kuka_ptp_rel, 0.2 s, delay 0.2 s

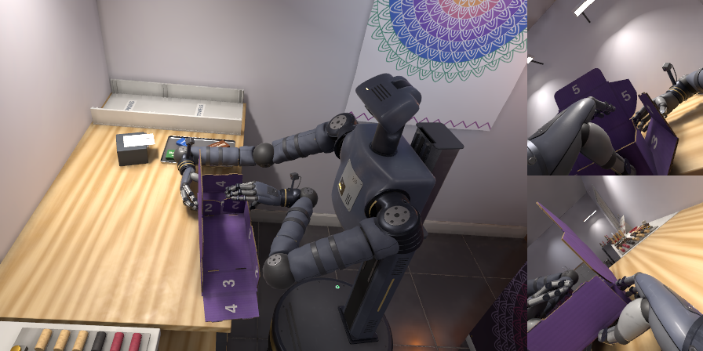R joints 49 24 -21 47 113 -103 -10, 543 -167 908, -73 64 -22, 65 76 5, 90, tips 15 2 125, 21 107 124, 4 106 125, -13 97 122, -28 95 107. L joints 64 3 -102 121 -30 -113 94, 438 -100 947, 78 -16 -61, -62 -2 -79, 96, tips 15 13 123, 21 -104 125, 4 -106 126, -13 -105 122, -28 -103 103. Torso joints 627. Base. Camera 587 858 1834, -18 -76 -62, -98 15 9

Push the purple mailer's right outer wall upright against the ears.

R: PTP_REL {A1 -1.01, A2 0.40, A3 0.24, A4 2.27, A5 -0.40, A6 1.85, A7 0.89}
R: GRIP(67.9)
R: SET_thumb({thumb_x 0.0, thumb_y 1.2, thumb_z -0.2})
R: SET_index({index_x -0.5, index_y -1.2, index_z 0.1})
R: SET_middle({middle_x 0.0, middle_y -1.4, middle_z -0.1})
R: SET_little({little_x 0.4, little_y -1.0, little_z 0.7})
L: PTP_REL {A1 -2.80, A2 -0.98, A3 -1.09, A4 -2.79, A5 -9.29, A6 0.48, A7 -4.56}
L: GRIP(89.9)
L: SET_thumb({thumb_x 0.9, thumb_y -2.2, thumb_z 0.3})
